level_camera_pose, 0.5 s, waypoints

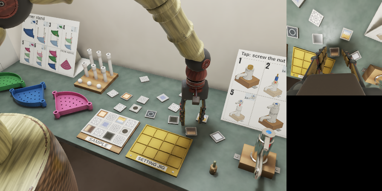R 153 711 693, 0 100 0, 100 0 -8, 56. Camera 773, -4 64 77, 100 6 0
R538678423500600500600500492056

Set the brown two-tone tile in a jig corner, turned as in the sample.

R538686422500600500600500493056
